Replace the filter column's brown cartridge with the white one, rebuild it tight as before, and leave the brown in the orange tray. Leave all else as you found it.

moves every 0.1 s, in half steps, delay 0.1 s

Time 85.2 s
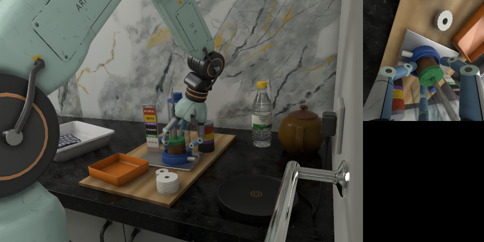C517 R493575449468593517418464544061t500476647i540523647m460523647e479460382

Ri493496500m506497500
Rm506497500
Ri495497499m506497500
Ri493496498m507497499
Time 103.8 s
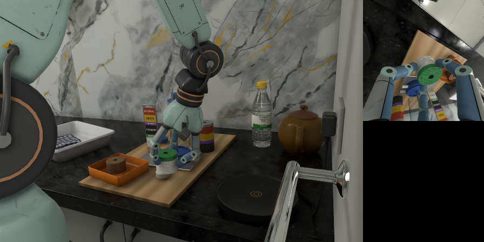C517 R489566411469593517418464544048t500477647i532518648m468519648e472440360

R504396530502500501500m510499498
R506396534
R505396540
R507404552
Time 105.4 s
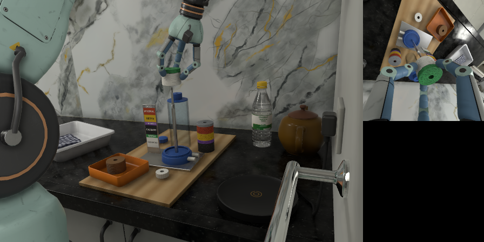C517 R493522449468593518418463544048t500477647i532519648m468519648e470443366

hold
hold
R498516499
R496534500499500497500
R497548501
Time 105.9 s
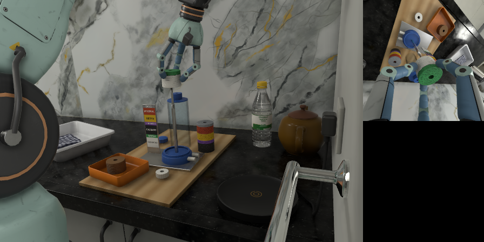C517 R493525449468593518418464544048t500477647i532519648m468519648e470443366

R500556500
R501552498
R500540500
R498524499
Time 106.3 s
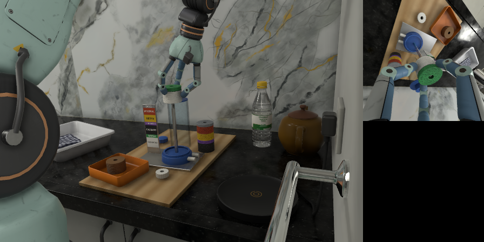C517 R493537449469593517417464544048t500477647i532519648m468519648e471446369

hold
hold
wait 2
R500506500
R500512500498500499500
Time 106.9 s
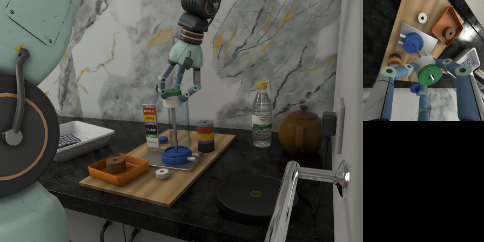C517 R492538449469593517417465544048t500477647i532519648m468519648e471446370

R500514500
R500514500
hold
hold
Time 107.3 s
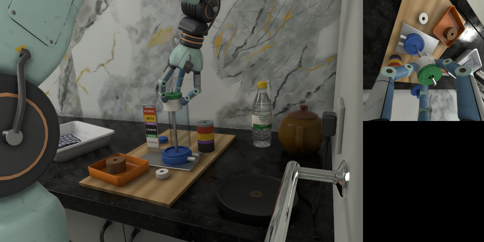C517 R493541449470594517417465544048t500477647i532519648m468519648e471447371

R500500500
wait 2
R500514500
R500534500
R500556500
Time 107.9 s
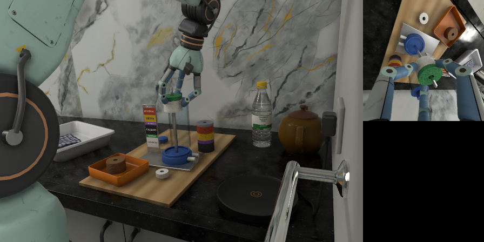C517 R493542449470594517417465544048t500477647i532519648m468519648e472447371

R500572500
R500584500
R500588500500500500500
R499582497
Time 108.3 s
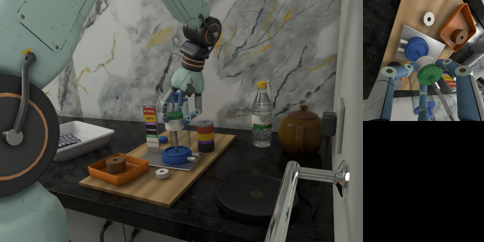C517 R493557449469594517417465544048t500477647i532519648m468519648e474452376

R499568497
R501550498500500500500
R500532500
R500516500
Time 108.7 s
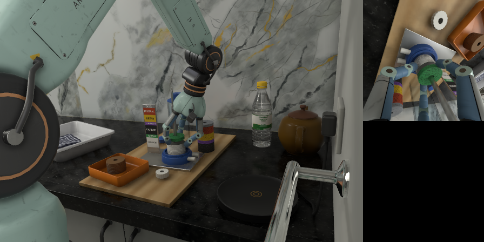C517 R493572449469594516417465544049t500477647i532519648m468519648e478459382

hold
hold
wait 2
Rt500498500i507504500m493504500
Ri508504501m492504501
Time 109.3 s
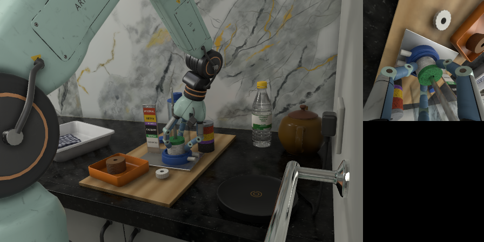C517 R493574449469594517417465544049t500477647i531520648m468519648e478460382

Ri508505501m491505501
Ri507503500m493504500
Ri503501499m498501499
hold
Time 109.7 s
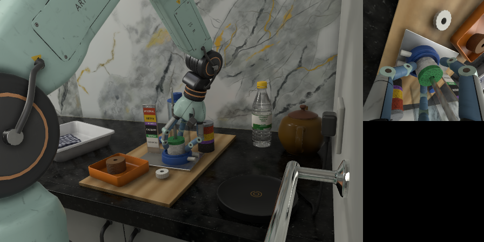C517 R493574449469594516417465544064t500475647i540525649m459524649e478460382

Ri500499499m501499499
Ri500499499m500499499
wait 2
R513498494
R527498486
R544498479
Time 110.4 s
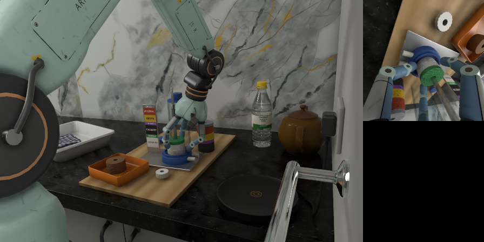C517 R495574448469594516417465544063t500475647i541524647m459523647e478460382

R559498474
R577504475
R587510481
R587516493
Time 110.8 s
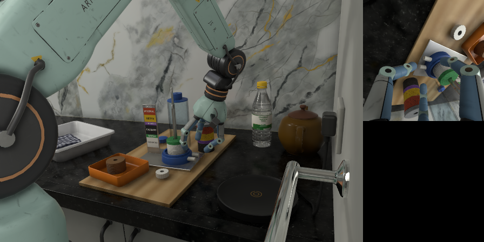C517 R509575443469594516417465544063t500475647i541524647m459523647e485461380

R579518507502500501500
R559520534
R538520559
R518518573
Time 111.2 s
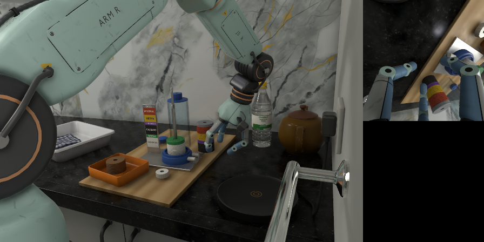C517 R524578447468593517418464544063t500475647i541524647m459523647e495471382

R508514574
R503512559
R500508539
R500502521
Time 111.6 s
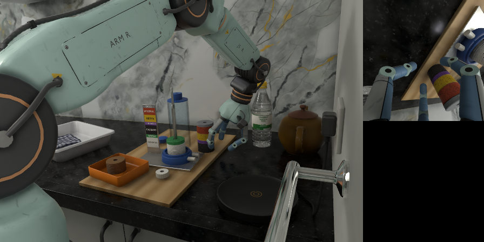C517 R526581462468593516417464544063t500475647i541524647m459523647e497487390

hold
R500500500
hold
hold
hold
